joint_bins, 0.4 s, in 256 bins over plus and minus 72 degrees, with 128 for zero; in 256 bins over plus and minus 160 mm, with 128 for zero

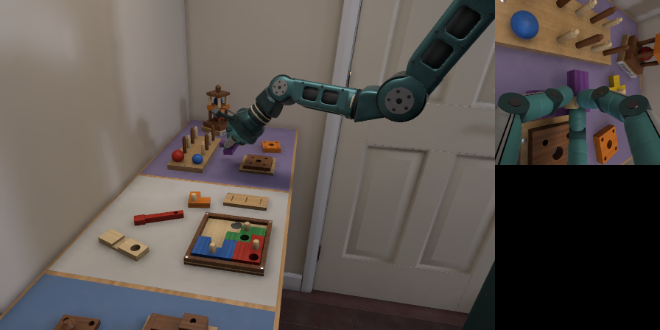R joints -26 17 74 23 -54 64, 590 229 91, 77 -2 -64, 30 -87 39, 8, tips 0 -14 152, 7 4 149, -12 7 152. Torso joints 841. Base. Camera -198 695 477, 74 -49 -45, -54 -84 4

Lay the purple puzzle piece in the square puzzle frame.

130 115 146 148 107 92 0 128 129 127 126 127 127 130 126 127 128 128 128 128
